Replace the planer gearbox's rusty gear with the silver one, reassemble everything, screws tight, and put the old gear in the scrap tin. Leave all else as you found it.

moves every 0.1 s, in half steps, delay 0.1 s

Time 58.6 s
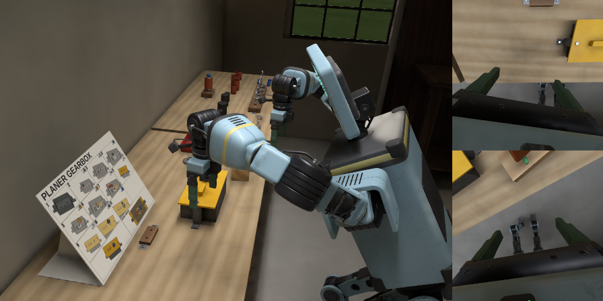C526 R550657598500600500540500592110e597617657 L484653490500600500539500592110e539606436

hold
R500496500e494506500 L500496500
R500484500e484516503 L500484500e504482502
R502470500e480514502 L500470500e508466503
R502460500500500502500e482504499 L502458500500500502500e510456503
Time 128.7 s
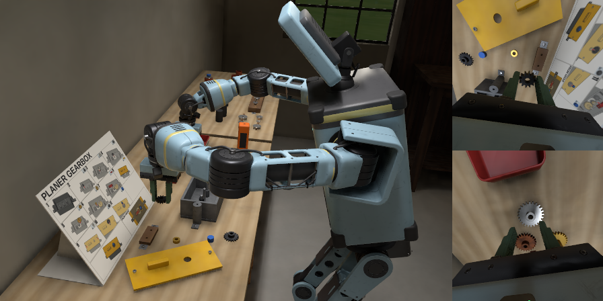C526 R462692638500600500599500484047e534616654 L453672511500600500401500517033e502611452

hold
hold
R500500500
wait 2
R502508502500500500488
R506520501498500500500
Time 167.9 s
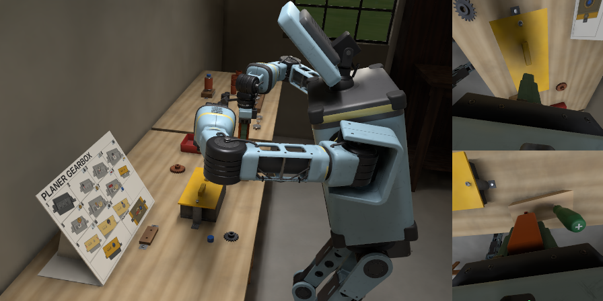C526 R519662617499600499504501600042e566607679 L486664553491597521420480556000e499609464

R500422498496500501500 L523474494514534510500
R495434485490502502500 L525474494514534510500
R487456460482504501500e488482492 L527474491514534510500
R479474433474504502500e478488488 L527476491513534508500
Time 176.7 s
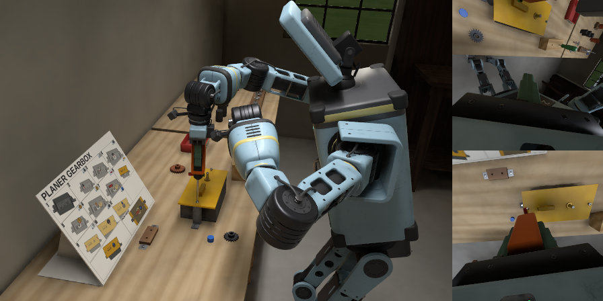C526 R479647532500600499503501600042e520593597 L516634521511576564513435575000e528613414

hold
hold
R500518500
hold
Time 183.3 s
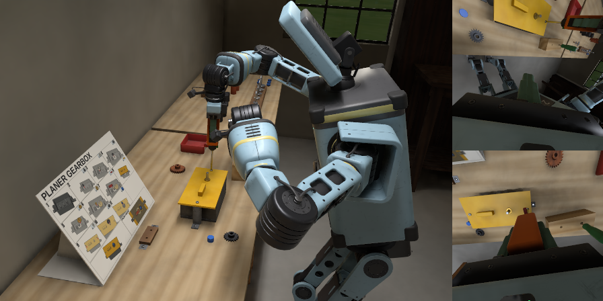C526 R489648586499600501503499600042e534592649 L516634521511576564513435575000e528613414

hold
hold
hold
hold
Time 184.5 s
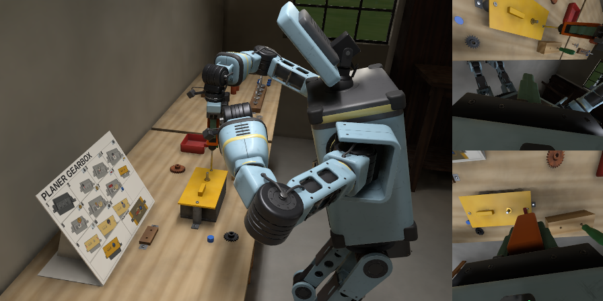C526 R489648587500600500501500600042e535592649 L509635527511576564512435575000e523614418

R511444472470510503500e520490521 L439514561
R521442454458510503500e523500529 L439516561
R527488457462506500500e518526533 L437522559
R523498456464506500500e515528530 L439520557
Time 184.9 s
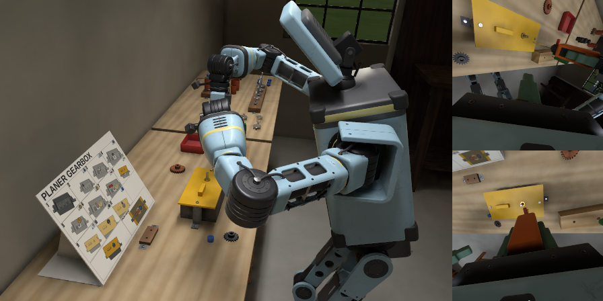C526 R493639580497598479507521597042e538592653 L496638540511576564513435575000e512614432

R521492454462506502500e517526530 L449514547
R526488451462506502500e519526529 L468506528
R530488452464506504500 L486504514
R527488455466506504500
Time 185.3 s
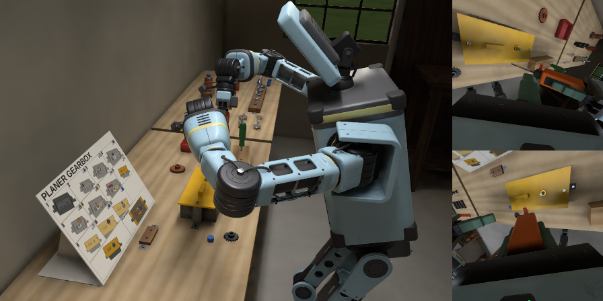C526 R497637570493588453511547587042e542598660 L486641549511577563513436575000e506616442

R520494462470504501500 L498504502
R512494476478502502500
R508496487488502502500
hold
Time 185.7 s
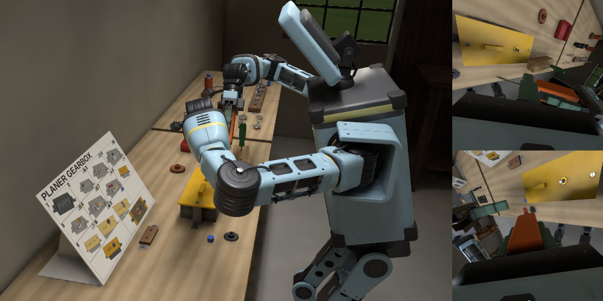C526 R501636563490577437512563576042e544603664 L486641549511576564513436575000e505616443

R502498498
hold
hold
hold
L502508510
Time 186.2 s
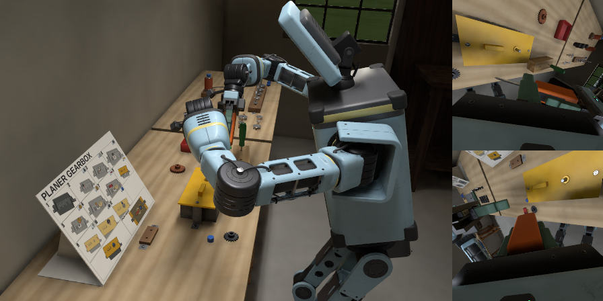C526 R501636563490577437512564576042e545603664 L486641549510576564513436575000e505616443

L502516524
L502524538
R500500502498500500500 L505528544
L514522532
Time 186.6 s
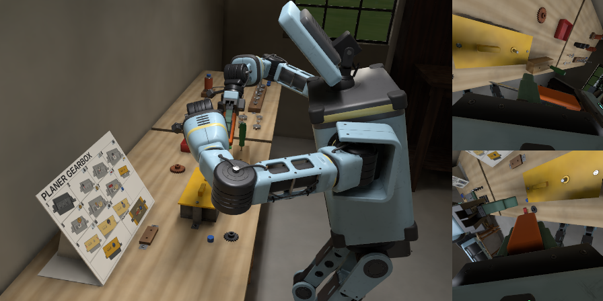C526 R501636563490577437512564576042e545603664 L487645555511577563513436575000e504617447

L522510512
L524502500
L522502496
R498498500 L516500497
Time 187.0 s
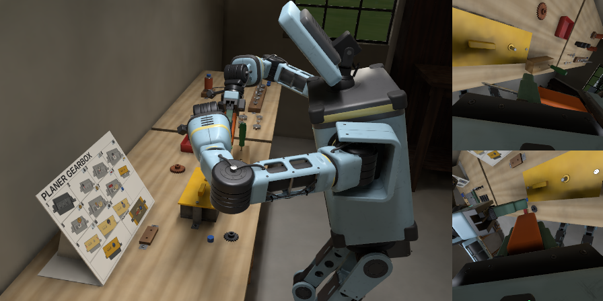C526 R502636563490577436512564576042e545604664 L491647558510576564513436575000e503618449

R498498500 L506500499
hold
hold
L488498498
L477492494
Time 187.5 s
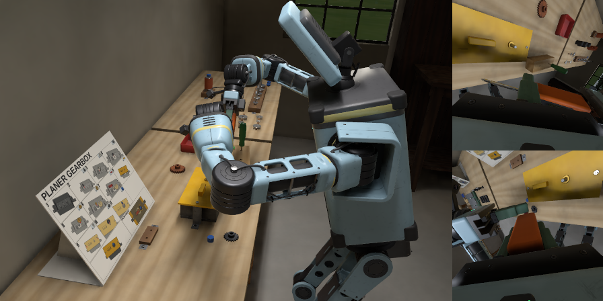C526 R501636563490576436512564576042e545603664 L492647558510576564513435575000e503618449

L475478474
L480464453e513480467
L486466454498498498500
R502498502 L492476467496494499540
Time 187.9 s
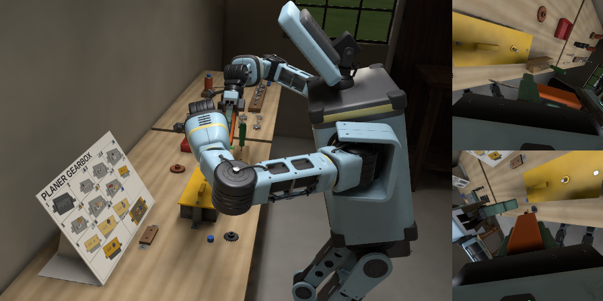C526 R501636563490576436512565575042e545603664 L487643552511576564513436575000e504616445

R505502515506500499500 L498490476495490497540
R510504533512498498500 L505500479493484495540
R518508556520496497500 L513518471489478494532
R525512579526496498500e537482526 L520532464487474492500
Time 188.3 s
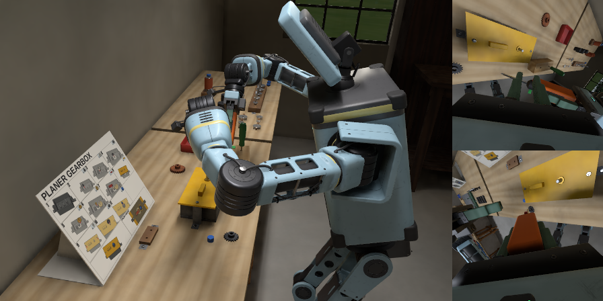C526 R502637566490579440512561578042e546603665 L487640546508579561505438578029e506613441

R532514594532496497500 L526540459485470492500
R533512600534494496500 L528544459482468491500
R533514600536494494500 L528544459482466491500
R531514600536494494500e538486520 L525546457484466490500
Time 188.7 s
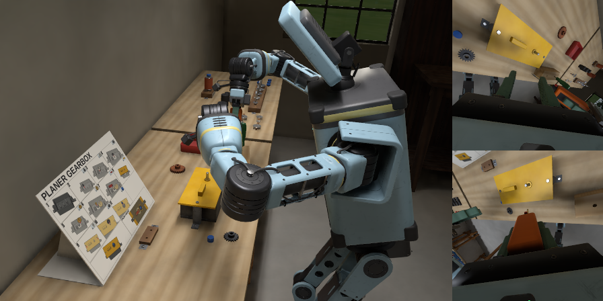C526 R509639585494591459510542590042e555600671 L492648538500585553484448584047e510613435

R531512600536494496500 L524546460484468490500
R531512598536494496500 L524546461484468490500
R527514587532496497500 L522546464482468491500e507496491
R522516569528496497500 L521546466482468491500
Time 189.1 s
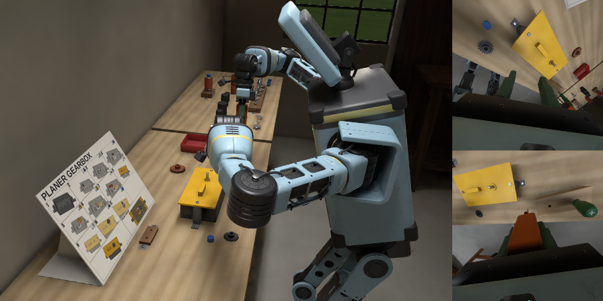C526 R516643609499599486506514599042e565599677 L498659528494591540456462581047e513613430

R513518542520498497500 L519546468484468490500
R505516519512498498500 L519548470484468490500
R501510506 L517550471484468490500
L518552473483468493500
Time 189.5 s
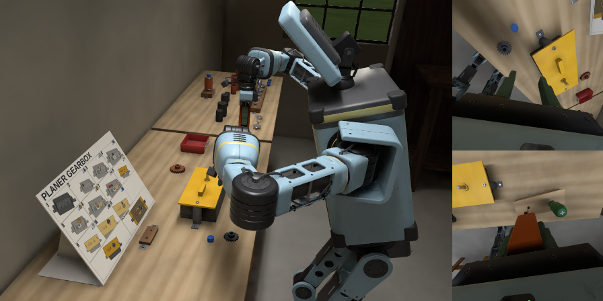C526 R518646617500600498505502600042e566599678 L502668522493596528438474574047e513614429

L516556475483468493500
L514560477484466490500
R500498500502500500500 L511564480484466490500
L510562484484468490500e488522522
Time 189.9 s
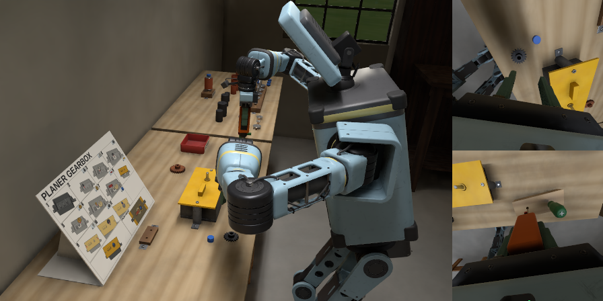C526 R518647617500600499505501600042e566600678 L506680516494599514420487558047e512619431

R500498498500500500500 L508558488485472492500e486518525
R500498500 L505550491487476494500
L503534495491482495500
L502518498495490497500
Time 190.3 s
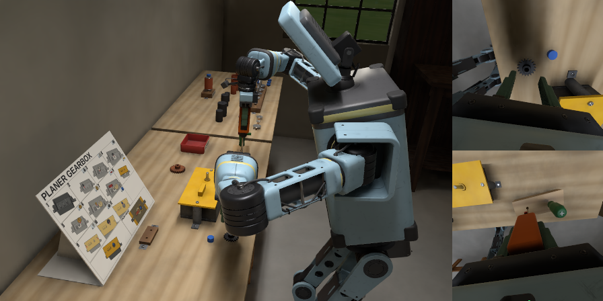C526 R518647617500600500505500600042e566600678 L508693514499600502408498540047e509624436

L502508498498496498500
hold
hold
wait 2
R498506498 L498516502500500500488
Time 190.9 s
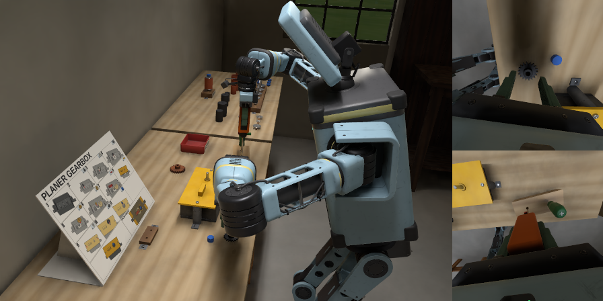C526 R518647617500600499505501600042e566600678 L508696513500600500407500536047e509625437

R495516497 L498530502
R498522498 L498534502
R500522500 L500528502502500502500
R500524500 L500516500
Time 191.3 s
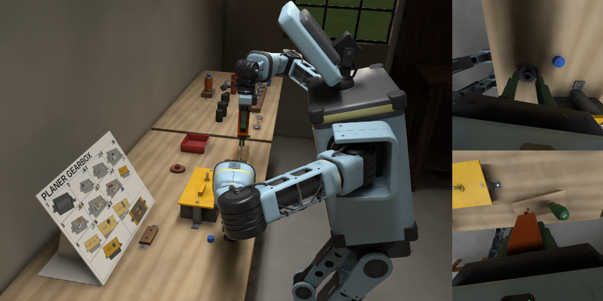C526 R518650617500600499505501600042e565601678 L507701513500600500407501536035e509628438

R500524500e500504500 L500506500500500500465
R500532500e500504500
R500542500 L500500500
R500544500
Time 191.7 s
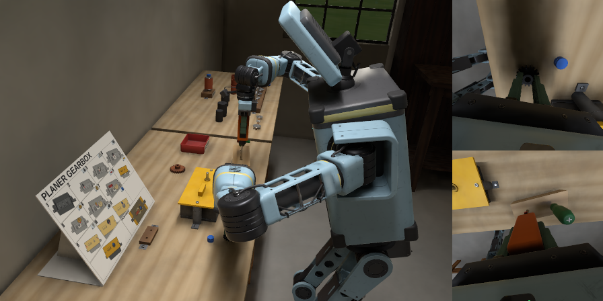C526 R518656617500600499505500600042e565602678 L507703514500600500407500536021e509630438

R500536500
R500526500
R500518500
hold
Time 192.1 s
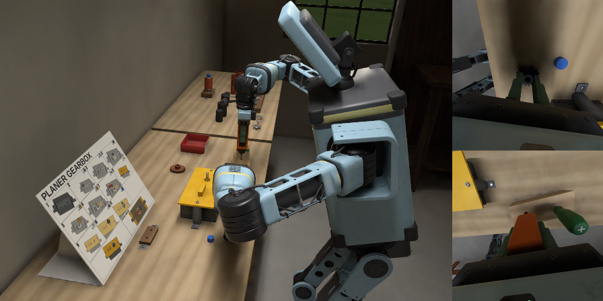C526 R518665617500600499505501600042e565606678 L507703514500600500407500536020e509630438

hold
R500502500500500500524 L500482500
R500498500 L500462500
R500484500 L500440502500498500500e497464496
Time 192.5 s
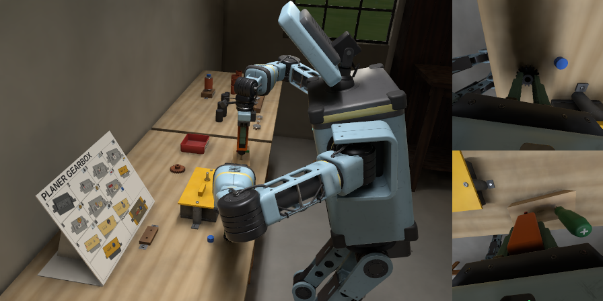C526 R518666617500600499505501600046e565607678 L508702514500600500407500536020e509629438

R500462500 L499422506500496500500e494454501
R500432500 L488410524500494500500e485454519
R500412500 L479414546500492500500e475458543
R498414500500504500500 L467428570500490500500
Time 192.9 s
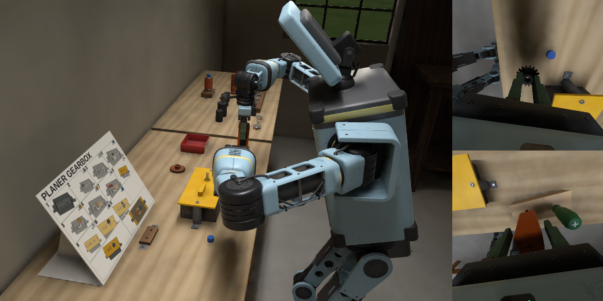C526 R518658617500600499505501600066e565603678 L506686516500600501406500533020e508621439

R496432501500508500481 L460450586500490500500
R490462502500512500500 L455468595500490500500
R480488501500516500500 L452478599500490500500
R460510503500526500500 L452482601500492500500
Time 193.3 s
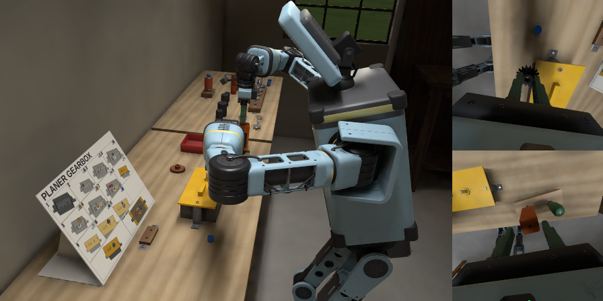C526 R517643617500600499510501599050e565598677 L498674533500600500403500526020e500615456

R442522504500532500500e467498483 L454484599500492502500e488488599
R432528505500536500500e462498478 L455486593502492502500e495488592
R428528504500538500500 L459490582502494502500e499492581
R430530504500538500500 L474504553500494502500
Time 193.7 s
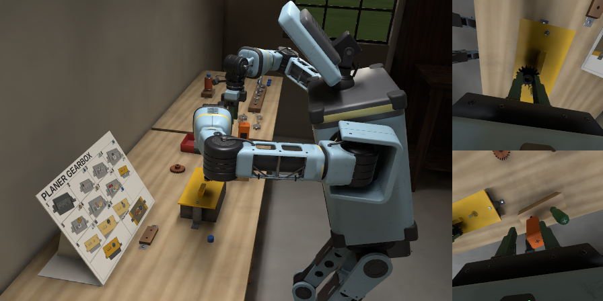C526 R505647618500600500532500595047e558598673 L488671555501600500402501519020e497613478

R430530506500538502500 L488514524
R430528504500538502500 L495512505
R428530504500538500500
R430530504500538500500e460506466
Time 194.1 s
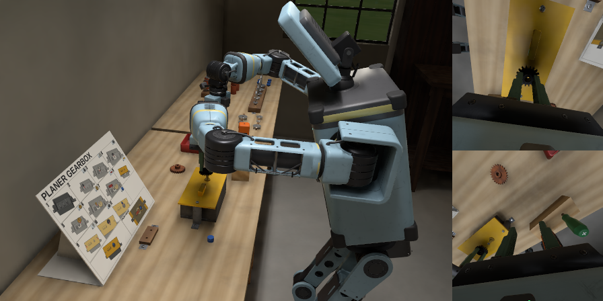C526 R488654619501600500561500579047e547601666 L484672562500600500401500517020e497614486

R432530505500538502500
R436532505500538502500
R440536504500538502500
R444536503500538502500
